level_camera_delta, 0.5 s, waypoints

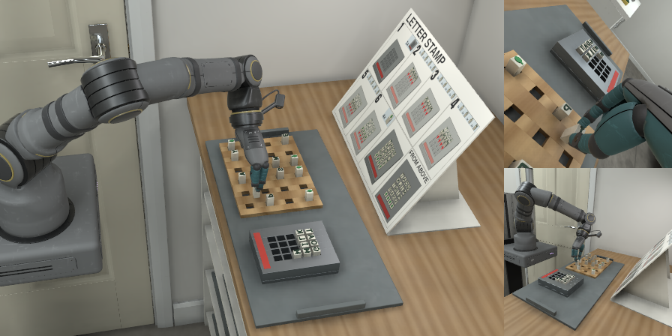R 34 857 1019, 0 100 0, 21 0 -98, 2, tips 13 28 104, 14 49 105, 6 36 60. Base. Camera 913, 2 63 78, 100 -3 0

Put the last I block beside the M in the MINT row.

R514466469500473500498t501510496i501489496m500500496 B500500500
